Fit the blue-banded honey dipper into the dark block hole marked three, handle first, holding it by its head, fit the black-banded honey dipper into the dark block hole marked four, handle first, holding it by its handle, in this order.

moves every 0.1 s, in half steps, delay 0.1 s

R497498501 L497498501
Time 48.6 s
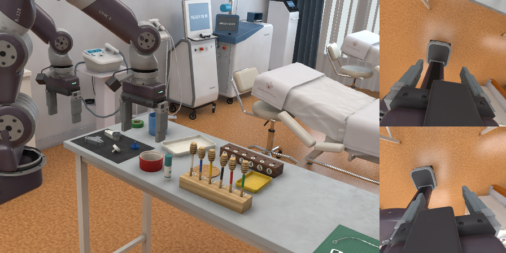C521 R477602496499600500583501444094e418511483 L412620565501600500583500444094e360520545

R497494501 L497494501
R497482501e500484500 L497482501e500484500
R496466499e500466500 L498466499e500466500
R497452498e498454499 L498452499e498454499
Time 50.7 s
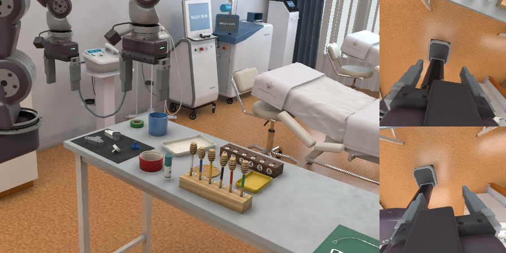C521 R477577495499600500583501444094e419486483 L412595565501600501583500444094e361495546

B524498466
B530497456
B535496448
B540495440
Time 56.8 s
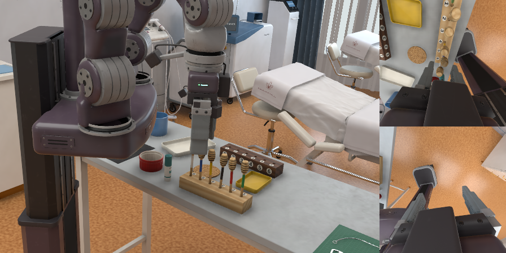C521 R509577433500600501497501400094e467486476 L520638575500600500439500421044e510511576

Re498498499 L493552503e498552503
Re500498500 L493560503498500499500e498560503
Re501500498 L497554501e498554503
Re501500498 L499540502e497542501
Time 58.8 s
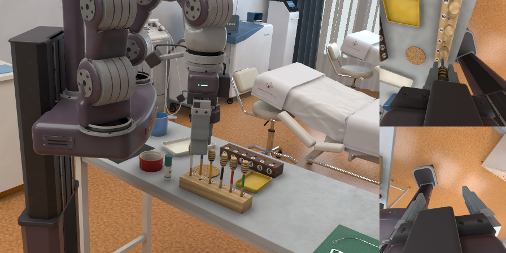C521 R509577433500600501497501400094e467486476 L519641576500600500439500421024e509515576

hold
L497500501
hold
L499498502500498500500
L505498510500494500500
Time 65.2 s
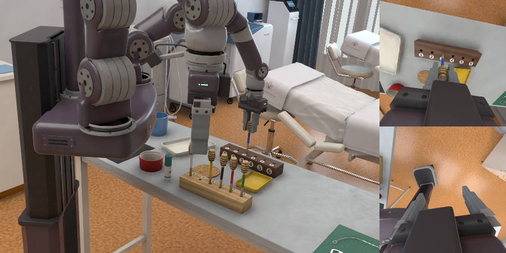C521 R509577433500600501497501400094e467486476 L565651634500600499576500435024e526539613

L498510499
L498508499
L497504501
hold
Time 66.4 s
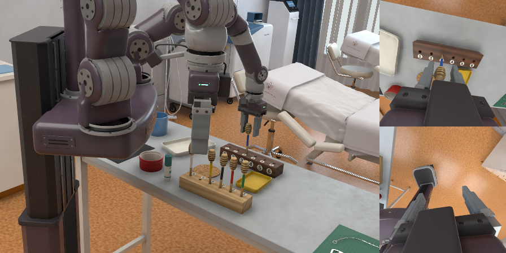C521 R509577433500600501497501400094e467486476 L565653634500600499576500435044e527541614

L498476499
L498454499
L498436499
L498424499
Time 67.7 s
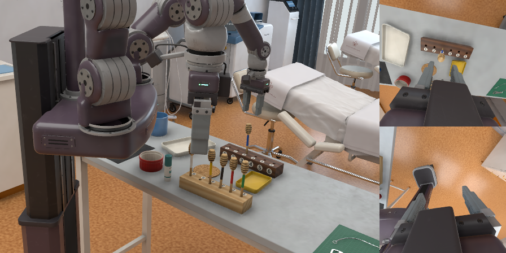C521 R509577433500600501497501400094e467486476 L565632634500600499576500435044e521525611

B488482501
B480469502
B473459502
B469453502
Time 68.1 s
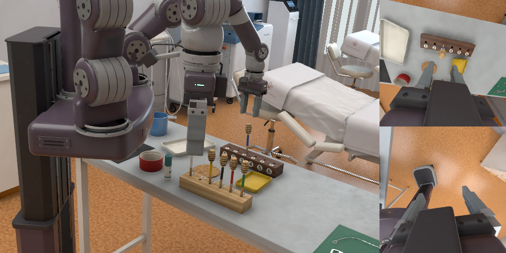C521 R505577428499600500497500400094e462486469 L561633630500600499576499435044e516525604

B468451502
B471455502
L505506508499500502500 B475462502
B482474502
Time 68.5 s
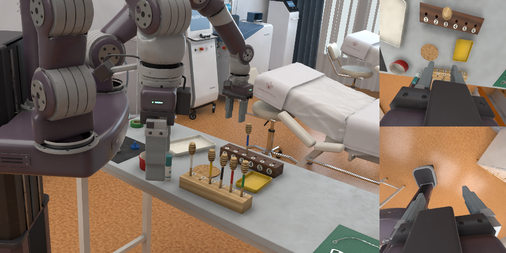C521 R491577406500600501498501400094e449486450 L545631608500600500577500436044e503526586

B491487501
hold
hold
hold
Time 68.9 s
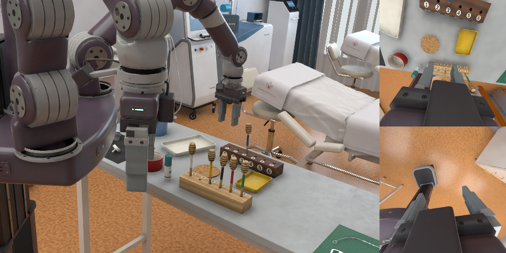C521 R486577400500600501498501400094e444486443 L540631602500600499577500436044e498526579

hold
hold
hold
hold
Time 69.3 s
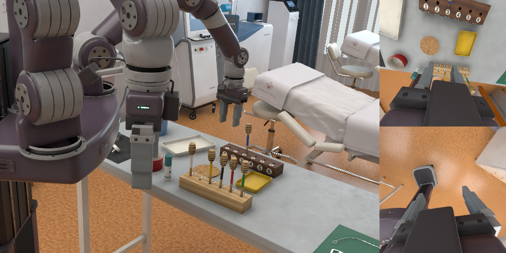C521 R487577401499600501498501400094e445486443 L541632603499600499577500436044e498526579

hold
hold
hold
L494498487503500495494
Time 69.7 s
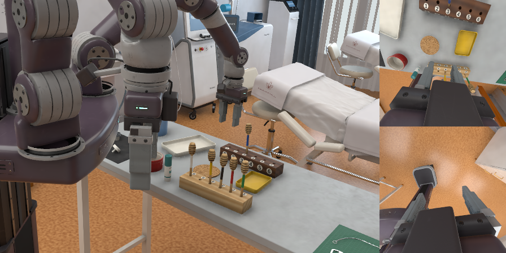C521 R487577401500600501498501400094e445486443 L541632603499600499577500436044e498526579

L491496473506500487500
L487496454510500478500
L482496436514498471500
L481496423513498466500
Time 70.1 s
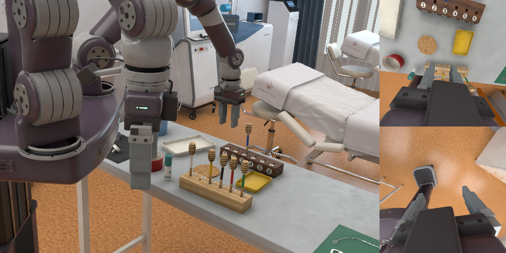C521 R487577401500600501498501400094e445486443 L540632598508600503577496436038e496521575

L482496421510498463500
Re498500499 L481496423508500462500e488474456
L480496420505500463500
L484494415502502461500
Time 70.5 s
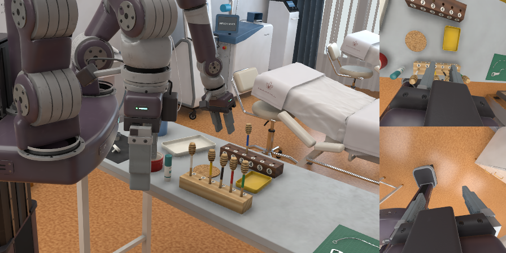C521 R487577401499600501498501400094e445486443 L537631584530595511575484436038e491514566

L483494417501502462500
L480498418511498472500
L478506421525492483500
L476524431534490491500
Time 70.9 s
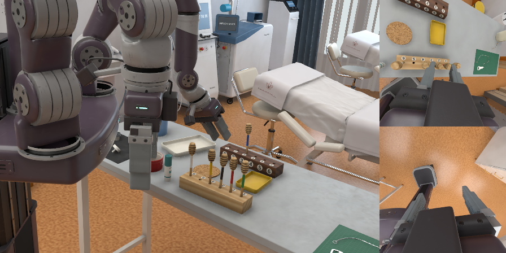C521 R487577401500600501498501400094e445486443 L533630565555582516568467435038e492514553

L478542445537488495500
L483558467536486500500
L488568485536486504500
L491570499535486509500
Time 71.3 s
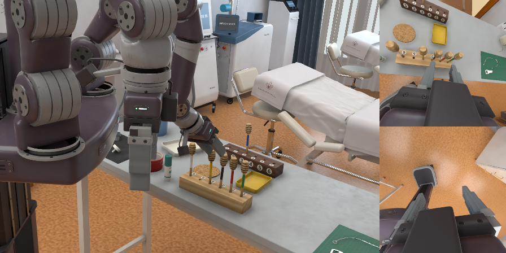C521 R487577400500600501498501400094e445486443 L529638553555572541573482434038e498527528

L492570505529486510500
L494562506517492507500
L495552504506496502500
L496532502
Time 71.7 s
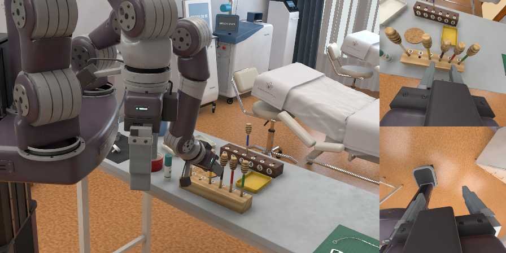C521 R487577401500600501498501400094e445486443 L528651553547565560579499439038e503546516

L497516501
hold
L499502502
hold
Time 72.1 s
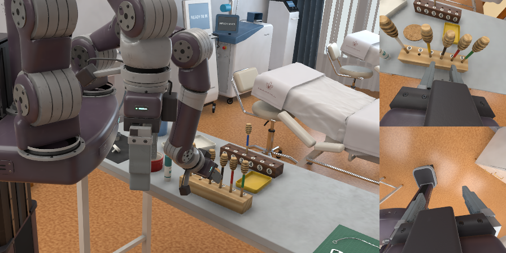C521 R487577401500600501498501400094e445486443 L527657553547564561580500439038e504551515

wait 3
L498498503
hold
L498498503
hold
hold
L502502511500500500488
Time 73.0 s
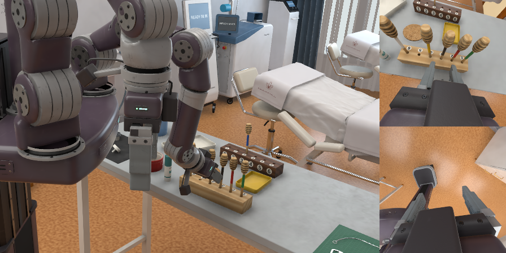C521 R487577401500600501498501400094e445486443 L527657554547564561579500439038e504551515

L509508523
L517514535
L524518544502502501500
L527520546
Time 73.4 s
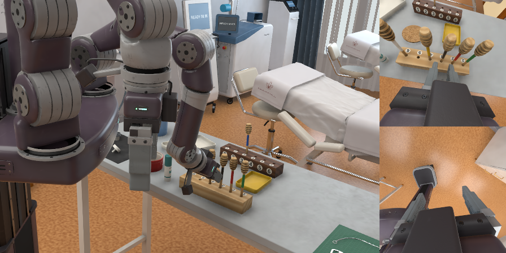C521 R487577401500600501498501400094e445486443 L530659557546564561580500439026e506553520

L526518541500500500500
L521514530
L513510520
L505504510
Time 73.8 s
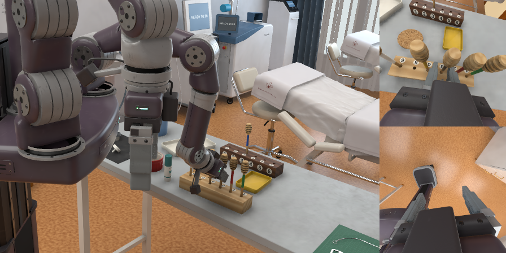C521 R487577401500600501498501400094e445486443 L535663566546564561579501439026e510557529

hold
hold
L499498502500500500474
hold
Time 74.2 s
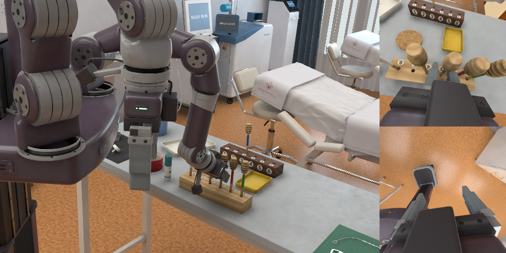C521 R487577401500600501498501400094e445486443 L536664567546564561579501439026e510558530

L499500502
hold
L499498502
L499488502
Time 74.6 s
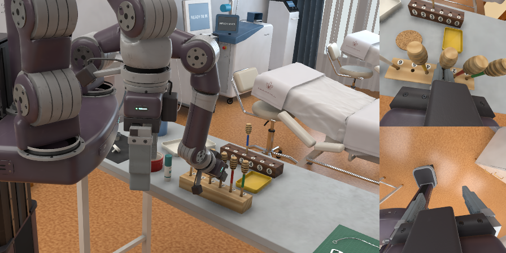C521 R487577401500600501498501400094e445486443 L536664567546564561579501439007e510558530

L499472502
L497456501
L497448501
L497454501
